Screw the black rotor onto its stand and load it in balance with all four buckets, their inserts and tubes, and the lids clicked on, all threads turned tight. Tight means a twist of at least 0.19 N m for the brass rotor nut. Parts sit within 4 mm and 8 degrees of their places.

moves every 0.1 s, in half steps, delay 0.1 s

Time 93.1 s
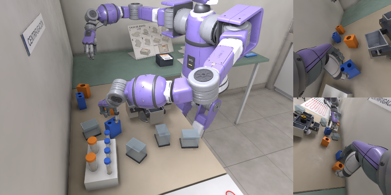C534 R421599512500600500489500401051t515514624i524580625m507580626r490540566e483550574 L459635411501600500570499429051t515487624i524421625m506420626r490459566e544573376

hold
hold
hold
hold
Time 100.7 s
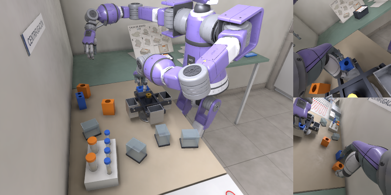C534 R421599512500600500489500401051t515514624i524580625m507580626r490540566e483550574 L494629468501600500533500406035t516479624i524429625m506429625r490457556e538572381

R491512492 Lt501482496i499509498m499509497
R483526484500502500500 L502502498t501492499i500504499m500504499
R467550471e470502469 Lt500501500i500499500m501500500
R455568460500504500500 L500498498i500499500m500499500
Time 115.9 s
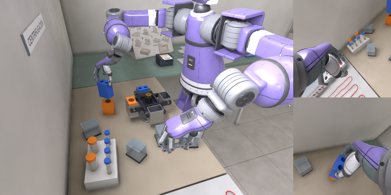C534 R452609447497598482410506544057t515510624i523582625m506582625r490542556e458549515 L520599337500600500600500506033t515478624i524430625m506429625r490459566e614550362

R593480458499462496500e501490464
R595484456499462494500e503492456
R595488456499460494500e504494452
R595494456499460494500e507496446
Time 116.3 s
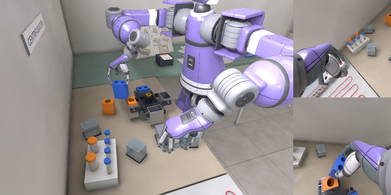C534 R473605438506598482402509517057t515510624i523582625m506582625r490542556e459547506 L520599337500600500600500506033t515478624i524430625m506429625r490459566e614550362

R595496456499460496500
R595496456499460496500
R595504456501460494500
R590506460501464496500
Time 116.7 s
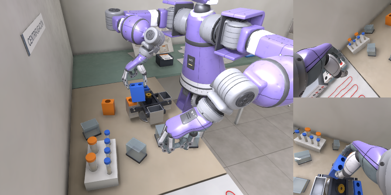C534 R493604429514598485401512488057t515510624i523582625m506582625r490542556e462548493 L520599337500600500600500506033t515478624i524430625m506429625r490459566e614550362

R570512468501472496500e519504449
R550518476501478496500
R527518487500488498500
R511514496
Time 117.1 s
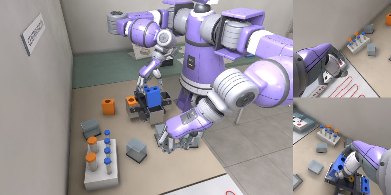C534 R507607423519598489406514469057t515510624i523582625m506582625r490542556e465550484 L520599337500600500600500506033t515478624i524430625m506429625r490459566e614550362

R502508498498500500500
hold
hold
hold
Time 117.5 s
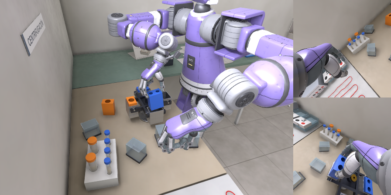C534 R508609423519598488406514469057t515510624i523582625m506582625r490542556e465550484 L520599337500600500600500506033t515478624i524430625m506429625r490459566e614550362

R498510500502498500500
R496520499504496501500
R496516499
R498508498499498506500
R506508501495500515500
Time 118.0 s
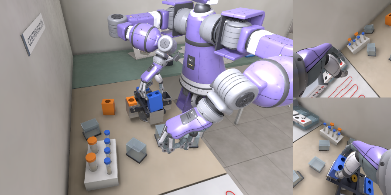C534 R507612423518598490407514467057t515510624i523582625m506582625r490542556e465552484 L520599337500600500600500506033t515478624i524430625m506429625r490459566e614550362

R517512506494500521500
R517520506494500517500
R511530504496500509500e513514478
R504542503e509520488
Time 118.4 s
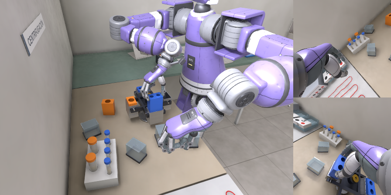C534 R509615423506599486406501467057t515510624i523582625m506582625r490542556e469554478 L520599337500600500600500506033t515478624i524430625m506429625r490459566e614550362

R500546500e505524495
R500550500e505528497
R500546500
R500536500
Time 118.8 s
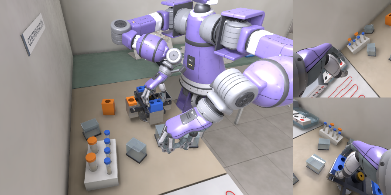C534 R510625423505599486406500467057t515510624i523582625m506582625r490542556e469560477 L520599337500600500600500506033t515478624i524430625m506429625r490459566e614550362

R500522500
R500510500
hold
hold
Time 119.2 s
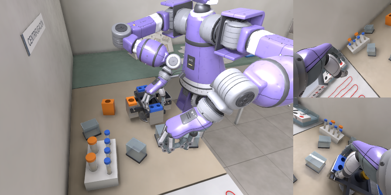C534 R509629423505599485406500467057t515510624i523582625m506582625r490542556e470561477 L520599337500600500600500506033t515478624i524430625m506429625r490459566e614550362

Rt501511500i500495500m500494500
Rt500501500i500501500m500500501
R500502500t500499500m500501500
R500498500t500499500i500502500m500502500
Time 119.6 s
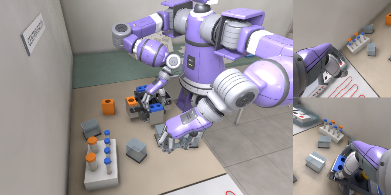C534 R510629423505599485406500467060t515508625i524583625m506582625r490542556e470561477 L520599337500600500600500506033t515478624i524430625m506429625r490459566e614550362

R498486502t500499500i500502500m500503500
R493472505502496500500t500501500i500497500m500500501r500498510
R470462514502484500500t501506500i500497500m500498500
R448462524504470501500t501513499i500493500m500493499r500499506e460440575
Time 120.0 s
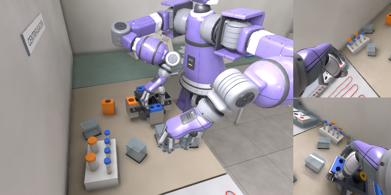C534 R507624424506599487407500462059t515509625i524582625m506584625r490540563e467557481 L520599337500600500600500506033t515478624i524430625m506429625r490459566e614550362

R421476535506456501500t501521498i499491499m500490498r500501498e451434616
R403492543505446503500t500501500i500499500m500498500r500500501e457442648
R396502548505442505500e471456657
R393506551505438505500e489460653
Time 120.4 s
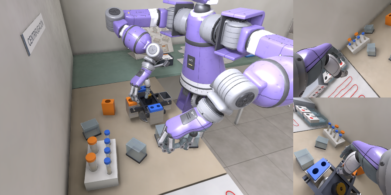C534 R488621433507600493427500431046t515518624i523578625m506578625r490540565e459545509 L520599337500600500600500506033t515478624i524430625m506429625r490459566e614550362

R398514548505440505500
R398518546505442505500e512488609
R400522547503440507500e515496585
R407524546501442506500e512474541
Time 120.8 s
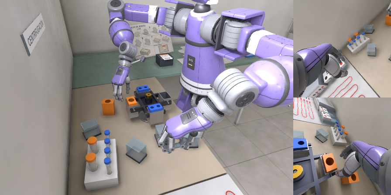C534 R466625443505600499463501407051t515514624i524579625m506580625r490540566e460541532 L520599337500600500600500506033t515478624i524430625m506429625r490459566e614550362

R425522535501456506500e505458503
R447510520499470504500e502462480
R462512515502476502500e500476480
R462512515501478504500e500506502
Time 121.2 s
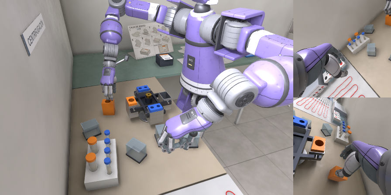C534 R453629449502600500488501401051t515514624i524580625m506580625r490540566e461534531 L520599337500600500600500506033t515478624i524430625m506429625r490459566e614550362

R466516515499480504500
R472524515500484502500
R483528511500488502500e500554520
R491522504e500538512
